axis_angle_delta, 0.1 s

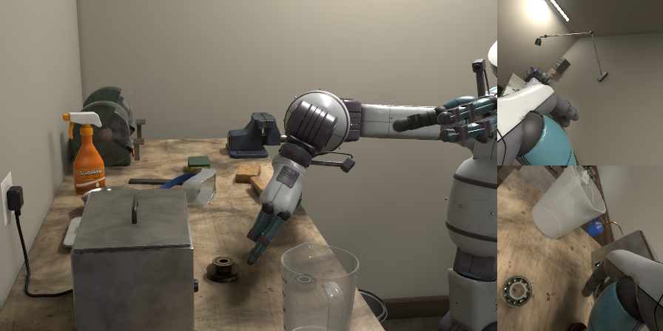R 861 257 75, 34 -17 -93, 43 90 -1, 55, tips 21 6 153, 21 109 154, 9 55 93. L 643 448 349, 98 12 -13, 8 -97 -23, 119, tips 21 14 152, 30 -130 154, 6 -130 154. Camera 1049 1324 549, -14 -95 -28, -99 14 1

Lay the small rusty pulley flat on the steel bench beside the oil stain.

right position: 4.0 -1.7 -0.1; rotation: 0.03 -0.85 -0.53 0.7; gripper: 5.6; thumb: 0.0 0.0 0.0; index: 0.0 0.0 0.0; middle: 0.0 0.0 0.0
left position: 0.0 0.0 0.0
